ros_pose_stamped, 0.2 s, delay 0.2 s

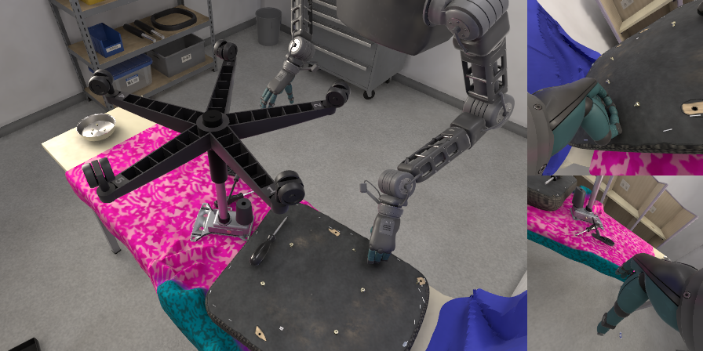R 162 -281 136, 0 0 -100, 100 0 0, 96, tips 15 -12 123, 21 106 124, 4 106 125, -13 107 122. L 341 368 75, 8 4 -100, -80 -60 -9, 0, tips 18 -39 105, 20 -50 107, 7 -45 64, -10 -42 57. Base. Camera 940 679 1023, -41 -56 -71, -81 59 0
right_pose: {position: {x: 0.1618, y: -0.2815, z: 0.1362}, orientation: {x: 0.708, y: 0.706, z: 0.000, w: 0.002}}
right_gripper: {position: 0.0960}
right_thumb: {thumb_x: 0.0150, thumb_y: -0.0121, thumb_z: 0.1230}
right_index: {index_x: 0.0211, index_y: 0.1057, index_z: 0.1242}
right_middle: {middle_x: 0.0040, middle_y: 0.1064, middle_z: 0.1253}
right_ring: {ring_x: -0.0125, ring_y: 0.1067, ring_z: 0.1216}
left_pose: {position: {x: 0.3413, y: 0.3679, z: 0.0754}, orientation: {x: -0.893, y: 0.447, z: -0.026, w: 0.035}}
left_gripper: {position: 0.0000}
left_thumb: {thumb_x: 0.0175, thumb_y: -0.0387, thumb_z: 0.1053}
left_index: {index_x: 0.0199, index_y: -0.0497, index_z: 0.1066}
left_middle: {middle_x: 0.0067, middle_y: -0.0448, middle_z: 0.0643}
left_ring: {ring_x: -0.0100, ring_y: -0.0424, ring_z: 0.0571}
base: {forward: 0.0000, left: 0.0000, turn_left: 0.000}

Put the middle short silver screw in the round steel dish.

right_pose: {position: {x: 0.1618, y: -0.2816, z: 0.1363}, orientation: {x: 0.708, y: 0.706, z: 0.000, w: 0.002}}
right_thumb: {thumb_x: 0.0149, thumb_y: -0.0120, thumb_z: 0.1231}
right_index: {index_x: 0.0211, index_y: 0.1056, index_z: 0.1243}
right_middle: {middle_x: 0.0039, middle_y: 0.1063, middle_z: 0.1253}
right_ring: {ring_x: -0.0126, ring_y: 0.1067, ring_z: 0.1216}
left_pose: {position: {x: 0.3414, y: 0.3678, z: 0.0819}, orientation: {x: -0.893, y: 0.447, z: -0.026, w: 0.035}}
left_gripper: {position: 0.0003}
left_thumb: {thumb_x: 0.0175, thumb_y: -0.0397, thumb_z: 0.1053}
left_index: {index_x: 0.0199, index_y: -0.0487, index_z: 0.1065}
left_middle: {middle_x: 0.0067, middle_y: -0.0437, middle_z: 0.0668}
left_ring: {ring_x: -0.0100, ring_y: -0.0413, ring_z: 0.0595}
base: {forward: -0.0001, left: 0.0001, turn_left: 0.000}
